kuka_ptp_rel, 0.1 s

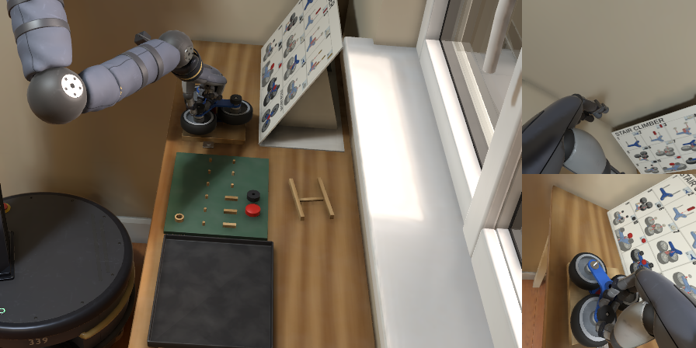R joints 6 53 -39 117 40 -47 6, 401 -195 834, -1 1 -100, 76 65 0, 17, tips 15 31 124, 25 62 125, 7 63 125, -10 43 56, -22 42 51. L joints 87 -7 -36 71 26 -115 41, 610 -23 1313, 0 0 -100, -100 0 0, 96, tips 15 12 123, 21 -106 124, 4 -106 125, -13 -107 122, -28 -104 102. Torso joints 782. Camera 111 -1605 1815, 24 74 -63, 97 -24 8

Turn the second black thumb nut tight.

R: PTP_REL {A1 -0.32, A2 -0.02, A3 0.22, A4 0.11, A5 -0.38, A6 0.07, A7 0.53}
R: GRIP(1.5)
